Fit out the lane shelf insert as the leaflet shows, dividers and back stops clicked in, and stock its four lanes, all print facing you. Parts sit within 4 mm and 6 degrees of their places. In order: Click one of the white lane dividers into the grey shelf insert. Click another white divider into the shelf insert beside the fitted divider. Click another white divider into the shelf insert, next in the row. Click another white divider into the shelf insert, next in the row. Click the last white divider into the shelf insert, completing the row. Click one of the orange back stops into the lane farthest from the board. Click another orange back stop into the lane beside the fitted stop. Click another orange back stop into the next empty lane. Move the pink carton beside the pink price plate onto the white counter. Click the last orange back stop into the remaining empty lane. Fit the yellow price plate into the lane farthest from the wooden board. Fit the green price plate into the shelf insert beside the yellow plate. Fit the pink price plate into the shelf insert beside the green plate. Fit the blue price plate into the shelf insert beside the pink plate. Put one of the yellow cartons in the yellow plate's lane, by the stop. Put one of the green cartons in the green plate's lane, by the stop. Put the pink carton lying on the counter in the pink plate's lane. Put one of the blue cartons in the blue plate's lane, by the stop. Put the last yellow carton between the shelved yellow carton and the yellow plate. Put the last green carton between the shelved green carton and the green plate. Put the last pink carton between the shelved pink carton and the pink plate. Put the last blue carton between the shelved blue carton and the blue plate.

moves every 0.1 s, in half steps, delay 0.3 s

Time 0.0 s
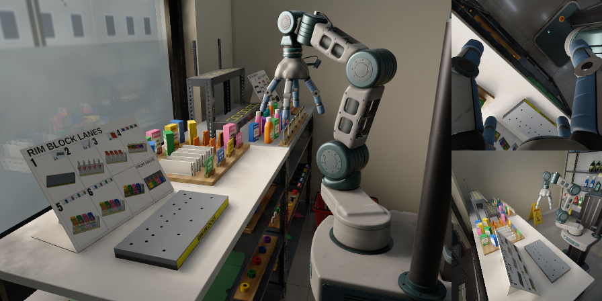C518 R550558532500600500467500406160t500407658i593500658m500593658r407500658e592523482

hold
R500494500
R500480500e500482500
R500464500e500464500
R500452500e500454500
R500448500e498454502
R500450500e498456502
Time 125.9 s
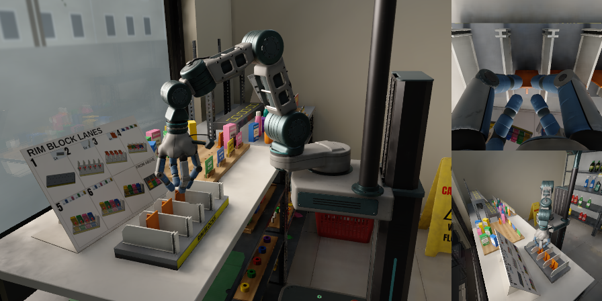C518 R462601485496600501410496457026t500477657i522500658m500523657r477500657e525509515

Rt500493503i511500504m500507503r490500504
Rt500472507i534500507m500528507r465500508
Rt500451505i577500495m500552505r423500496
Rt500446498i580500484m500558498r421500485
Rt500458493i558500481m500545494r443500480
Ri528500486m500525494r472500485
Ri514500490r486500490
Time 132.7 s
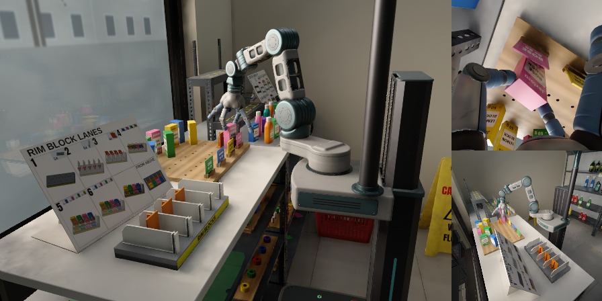C518 R500599646486599510443500418051t500465656i616500645m500536656r384500644e550507587

R500496498t500520493i493500504r507500504
R500482498502500502500i493500504r508500504
R502462498502498502500i493500503
R509432495506496505500t500519493i495500502m500468485r506500503
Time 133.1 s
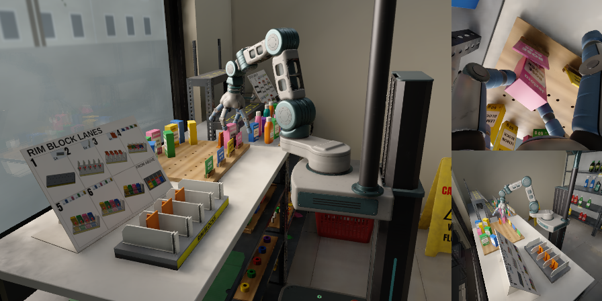C518 R500599646486599510443500418052t500465656i607500651m500536657r393500651e550507587

R515410491509492509500
R530414479509490509500t500518493m500470486
R545434470508490505500
R560464459504488500500m500470487
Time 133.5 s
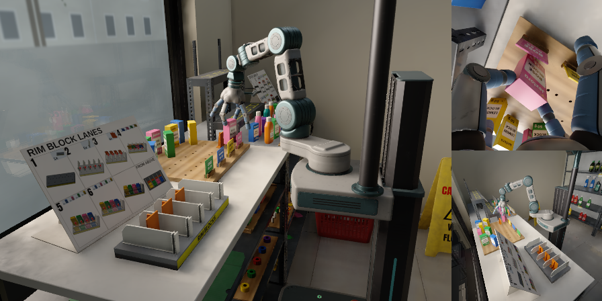C518 R500591646484598512444501417052t500465656i598500655m500536657r401500655e553506583

R575486451500488498500
R586504444496486496500
R592518440493484493500e544514440
R590536442493486493500
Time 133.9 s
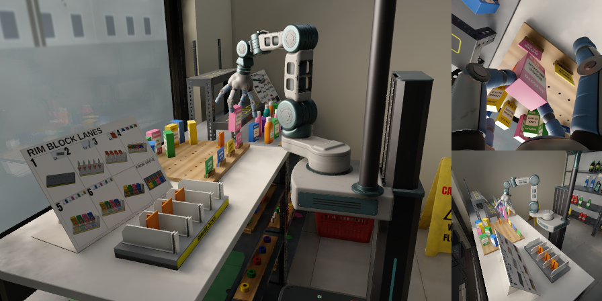C518 R507577641479596517449504414052t500465656i597500656m500536657r403500656e565505571

R583550448493486493500
R570564458493488493500
R553572469493492493500
R530564481495496493500t500517494m500471487
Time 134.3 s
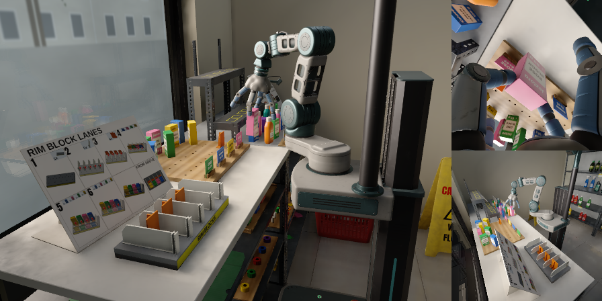C518 R525579629480597513459503409052t500465656i597500656m500536657r403500656e575508558

R513546491
R504524496498500498500
hold
hold
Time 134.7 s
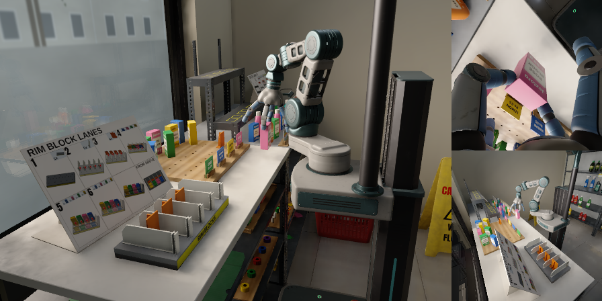C518 R539594621483598507466501406052t500465656i597500656m500536657r403500656e579510554

hold
hold
R500506500
R500514500e515496515
R500518502500500502500e549494539
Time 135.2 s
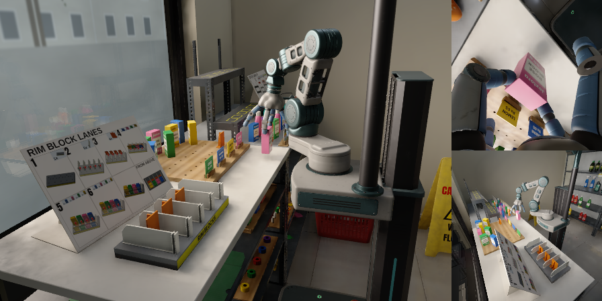C518 R540597620484599506466500406052t500465656i597500656m500536657r403500656e578510554

R502518500e566492550
R502516498e548494541
R498516498500500500500e526494527
R498514498e516496522
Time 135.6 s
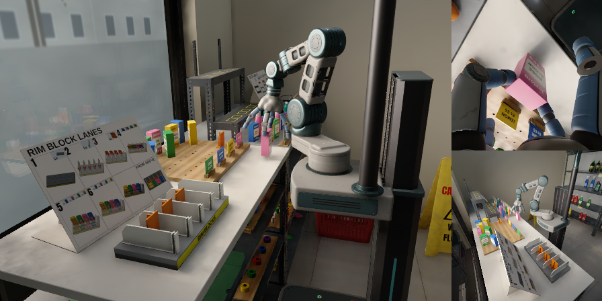C518 R539600620484599506466500406052t500465656i597500656m500536657r403500656e583509558

R502510500e513496515
hold
hold
hold
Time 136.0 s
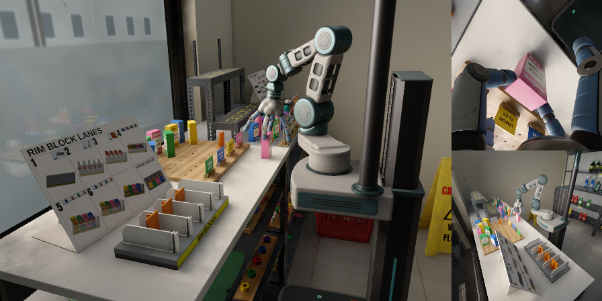C518 R539603620484599506466500406052t500465656i597500656m500536657r403500656e590507565

hold
Rt500513496m500477491
R498500500t500504499m500492498
Rt500499500m500501500e505498507
Rt500497500m500503500
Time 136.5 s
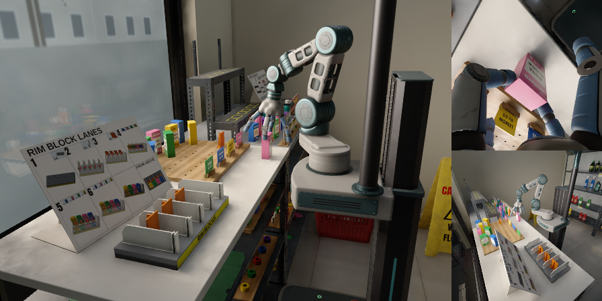C518 R540604620484598506466500406052t500465656i597500656m500536657r403500656e591507566

hold
hold
Ri502500499r498500499
hold
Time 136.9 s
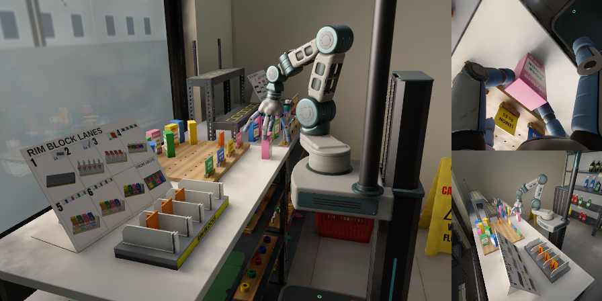C518 R539603620484598506466500406057t500462656i597500656m500538657r403500656e592507567

Rt500499500i511500494m500501500r489500494
Rt500498501i517500490m500502501r485500492
R500498500t500498501i516500490r485500491
R500486500t500498501i512500492r486500490
R500472500i509500493m500501500r488500491e516504496
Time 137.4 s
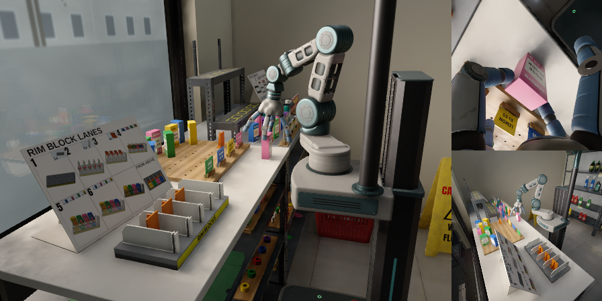C518 R539604620484598506466500406059t500461656i601500654m500539657r399500654e592507567

R500464500i507500494
R500466500i506500495r495500496
R500480500r498500498
R500494500
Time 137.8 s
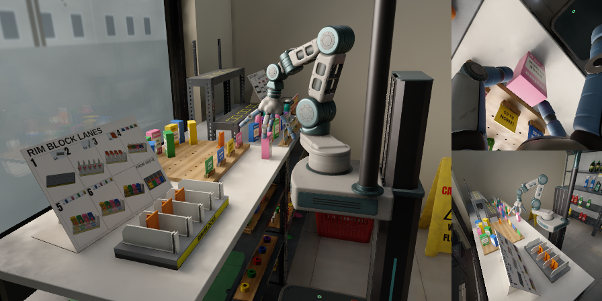C518 R539602620484598506466500406063t500459657i617500644m500541658r383500644e593507566

hold
hold
hold
Rt500497501i498500502m500503501r501500501
